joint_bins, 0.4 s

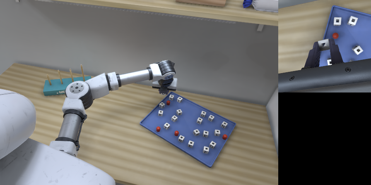R joints -27 96 87 79 107 83 -65, 911 -115 109, 40 8 -91, 20 -98 0, 21. Torso joints 569. Base. Camera 91 -289 867, 69 26 -68, 36 -93 2

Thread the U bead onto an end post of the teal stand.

84 132 122 154 122 129 137 0 128 128 128 128
